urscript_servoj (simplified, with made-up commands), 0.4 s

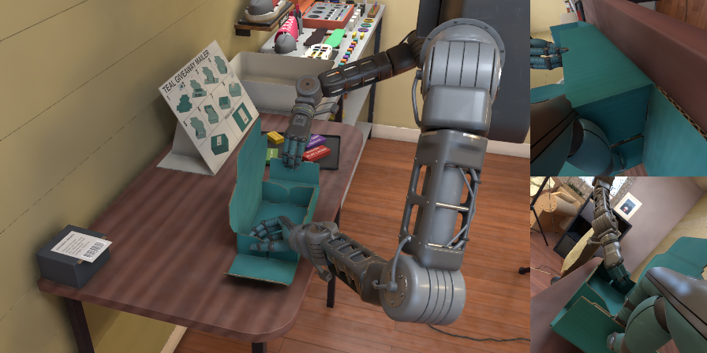R joints 12 51 -38 93 110 -58 -94, 406 -191 930, 6 35 -93, -5 94 35, 0, tips 15 35 123, 18 48 124, 4 50 124, -12 50 123. L joints -2 38 -55 102 -58 -21 12, 424 105 876, 88 15 -45, -14 99 5, 0, tips 11 -40 124, 19 -52 125, 4 -52 124, -13 -51 122. Torso joints 610. Base. Camera 71 1099 1741, 26 -80 -54, -95 -30 -2
right: servoj([0.2017, 0.8825, -0.6633, 1.6283, 1.9138, -1.0202, -1.6421])
right: rq_move(255)
right: set_thumb([0.015, 0.035, 0.123])
right: set_index([0.018, 0.048, 0.124])
right: set_middle([0.004, 0.050, 0.124])
right: set_ring([-0.012, 0.050, 0.123])
left: servoj([-0.0390, 0.6719, -0.9514, 1.7836, -1.0192, -0.3638, 0.2117])
left: rq_move(255)
left: set_thumb([0.011, -0.040, 0.124])
left: set_index([0.019, -0.052, 0.125])
left: set_middle([0.004, -0.052, 0.124])
left: set_ring([-0.013, -0.051, 0.122])
set_torso([0.610])
set_base([0.000, 0.000, 0.0000])

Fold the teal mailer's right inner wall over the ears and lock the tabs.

right: servoj([0.3846, 0.8508, -0.8591, 1.8758, 1.4469, -0.9772, -1.0768])
right: set_thumb([0.017, 0.053, 0.117])
right: set_index([0.019, 0.038, 0.119])
right: set_middle([0.004, 0.046, 0.122])
right: set_ring([-0.012, 0.045, 0.120])
left: servoj([-0.0577, 0.6532, -0.9321, 1.7565, -1.0767, -0.3493, 0.2439])
left: set_thumb([0.017, -0.064, 0.114])
left: set_index([0.020, -0.039, 0.120])
left: set_middle([0.004, -0.048, 0.122])
left: set_ring([-0.012, -0.047, 0.120])
set_torso([0.609])
